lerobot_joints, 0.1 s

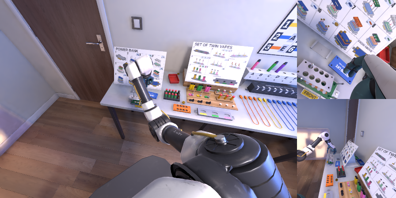R joints 37 7 93 -10 -109 35, 534 -310 150, -16 16 -97, 71 -66 -23, 62, tips 15 8 124, 24 85 125, 7 85 125, -10 40 66, -21 39 59. Torso joints 348. Base. Head -32 47. Camera 77 -46 646, 55 -36 -75, -53 -85 2
{"j1.pos": 37.2, "j2.pos": 6.5, "j3.pos": 93.3, "j4.pos": -10.2, "j5.pos": -109.3, "j6.pos": 35.1, "grip.pos": 65, "thumb_x.pos": 15.2, "thumb_y.pos": 7.8, "thumb_z.pos": 124.1, "index_x.pos": 23.9, "index_y.pos": 85.0, "index_z.pos": 125.2, "middle_x.pos": 6.7, "middle_y.pos": 84.9, "middle_z.pos": 125.3, "ring_x.pos": -9.9, "ring_y.pos": 40.1, "ring_z.pos": 66.1, "little_x.pos": -21.3, "little_y.pos": 39.0, "little_z.pos": 59.4, "t1.pos": 347.5, "forward.pos": 0.0, "left.pos": 0.0, "turn_left.pos": 0.0, "pan.pos": -32.1, "tilt.pos": 47.0}

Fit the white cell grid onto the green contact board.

{"j1.pos": 44.5, "j2.pos": 6.0, "j3.pos": 80.9, "j4.pos": -5.1, "j5.pos": -109.2, "j6.pos": 35.4, "grip.pos": 65, "thumb_x.pos": 15.2, "thumb_y.pos": 7.9, "thumb_z.pos": 124.2, "index_x.pos": 23.9, "index_y.pos": 85.2, "index_z.pos": 125.2, "middle_x.pos": 6.7, "middle_y.pos": 85.1, "middle_z.pos": 125.4, "ring_x.pos": -9.9, "ring_y.pos": 39.9, "ring_z.pos": 65.7, "little_x.pos": -21.1, "little_y.pos": 39.0, "little_z.pos": 59.4, "t1.pos": 347.6, "forward.pos": -0.1, "left.pos": -0.1, "turn_left.pos": 0.0, "pan.pos": -32.0, "tilt.pos": 47.0}
